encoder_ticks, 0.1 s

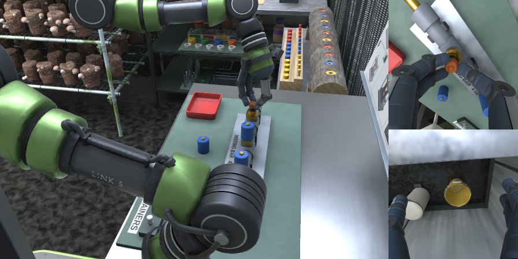R joints 5 45 32 -3 -116 -5, 625 -270 88, 0 0 -100, 100 0 0, 126, tips 0 -75 146, 12 74 147, -12 74 147. L joints 10 30 63 32 -72 120, 686 271 120, -3 3 -100, 69 -72 -4, 10, tips 0 14 145, 12 -13 147, -12 -14 146. Torso joints 829. Base. Camera 728 -549 617, -20 79 -58, 98 21 -4
2101,2554,2411,2010,726,1991,126,0,-75,146,12,74,147,-12,74,147,2158,2395,2760,2416,1226,3412,10,0,14,145,12,-13,147,-12,-14,146,829,0,0,2048

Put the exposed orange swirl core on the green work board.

2101,2554,2411,2010,726,1991,126,0,-75,146,12,74,147,-12,74,147,2158,2391,2779,2413,1213,3421,0,0,11,144,12,-10,146,-12,-12,146,829,0,0,2048
